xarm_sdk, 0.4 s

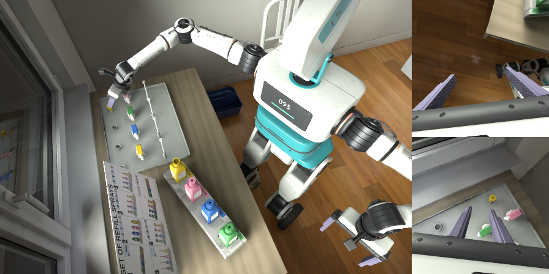R 504 -678 167, 26 -43 -87, -85 -52 0, 44. L 300 410 253, 0 0 -100, 0 -100 0, 128. Base. Camera 743 298 1168, -36 -43 -83, -75 66 -2
right.set_servo_cartesian([504.0, -678.1, 167.5, 179.8, -30.1, -58.3])
right.set_gripper_position(295)
left.set_servo_cartesian([299.8, 410.0, 253.5, 179.9, 0.0, 0.0])
left.set_gripper_position(850)
base.move(0.0, 0.0, 0.0)

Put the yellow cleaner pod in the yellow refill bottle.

right.set_servo_cartesian([507.2, -765.5, 138.6, 179.9, -31.9, -60.3])
left.set_servo_cartesian([299.9, 410.1, 253.4, 180.0, 0.0, 0.0])
